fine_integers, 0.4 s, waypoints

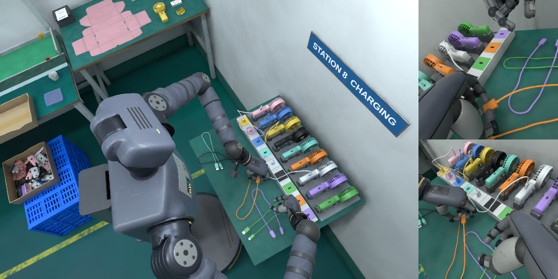R 404 -88 130, -60 36 -72, 73 62 -30, 8, tips 15 30 125, 16 63 126, 6 44 74, -10 40 66, -22 39 60. L 390 50 41, -5 -19 -98, -90 44 -4, 4, tips 19 -33 106, 18 -59 108, 7 -45 62, -10 -43 56, -22 -42 51. Base. Camera 234 -307 1224, -1 47 -88, 96 -25 -14
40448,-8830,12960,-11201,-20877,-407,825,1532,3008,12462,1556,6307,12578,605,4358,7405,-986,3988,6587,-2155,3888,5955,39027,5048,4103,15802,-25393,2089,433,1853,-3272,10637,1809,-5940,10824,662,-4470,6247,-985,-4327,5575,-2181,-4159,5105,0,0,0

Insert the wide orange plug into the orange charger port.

40063,-8116,14188,-8684,-24852,-2778,809,1522,3044,12411,1545,6307,12579,599,4361,7418,-995,4054,6488,-2133,3882,5958,38523,2878,5926,16404,-22605,4456,0,1853,-3875,10330,1936,-5233,10422,660,-4472,6237,-995,-4347,5538,-2117,-4085,5127,-4,1,0
